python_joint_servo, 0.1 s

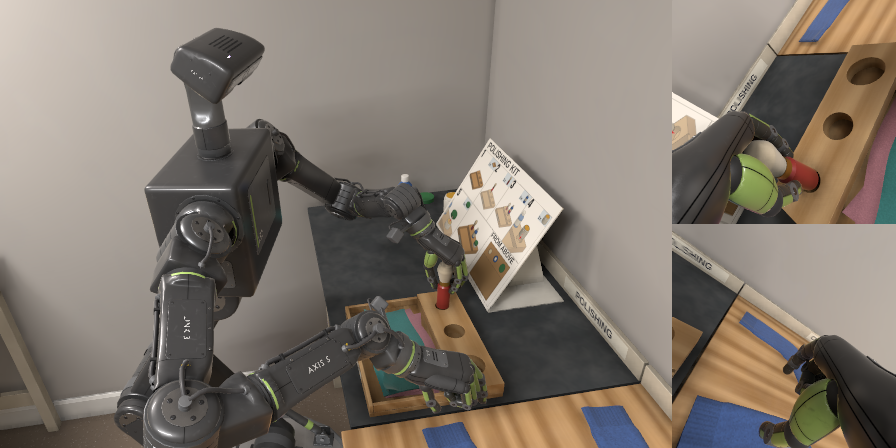R joints 53 75 -68 127 29 -52 63, 474 -284 144, 26 1 -97, 96 9 26, 41, tips 15 8 124, 15 85 125, 7 44 74, -10 40 66, -21 39 59. L joints 35 30 -44 117 27 -86 35, 469 96 96, 1 -1 -100, -95 31 -1, 22, tips 15 -27 124, 21 -66 125, 4 -63 126, -13 -59 121, -28 -60 109. Torso joints 438. Base. Camera 396 -945 880, -14 85 -51, 99 12 -7
right.servo_j([0.918, 1.315, -1.183, 2.210, 0.505, -0.912, 1.106])
right.gripper.move(0.041)
right.move_thumb(0.015, 0.008, 0.124)
right.move_index(0.015, 0.085, 0.125)
right.move_middle(0.007, 0.044, 0.074)
right.move_ring(-0.010, 0.040, 0.066)
right.move_little(-0.021, 0.039, 0.059)
left.servo_j([0.610, 0.515, -0.760, 2.034, 0.476, -1.494, 0.614])
left.gripper.move(0.022)
left.move_thumb(0.015, -0.027, 0.124)
left.move_index(0.021, -0.066, 0.125)
left.move_middle(0.004, -0.063, 0.126)
left.move_ring(-0.013, -0.059, 0.121)
left.move_little(-0.028, -0.060, 0.109)
torso.move(0.438)
base.move(0.000, 0.000, 0.000)

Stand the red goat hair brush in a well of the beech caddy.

right.servo_j([0.918, 1.314, -1.183, 2.209, 0.505, -0.912, 1.105])
right.move_thumb(0.014, 0.008, 0.124)
right.move_middle(0.007, 0.044, 0.073)
left.servo_j([0.603, 0.517, -0.762, 2.024, 0.470, -1.479, 0.610])
left.gripper.move(0.007)
left.move_thumb(0.017, -0.042, 0.120)
left.move_index(0.020, -0.055, 0.123)
left.move_middle(0.004, -0.058, 0.124)
